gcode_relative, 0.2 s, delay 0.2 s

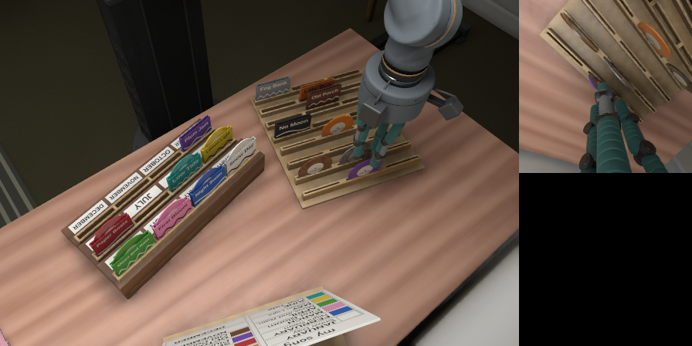R 670 34 100, -1 -1 -100, -95 30 1, 26. Base. Camera 922 -416 764, -43 33 -84, 61 79 0

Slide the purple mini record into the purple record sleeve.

G91 G1 X-0.3 Y0.1 Z-10.8
